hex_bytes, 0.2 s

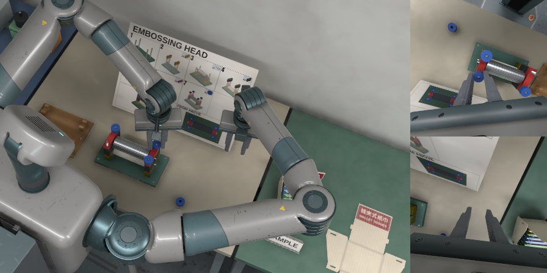R 246 1506 826, 0 100 0, 98 1 -18, 38. L 6 1497 823, 0 100 0, -99 0 -10, 26. Base. Camera 1617, 9 86 49, 99 -10 0

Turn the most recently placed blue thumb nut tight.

800800800800800800B438017F980680C7FCD72FFF800800800
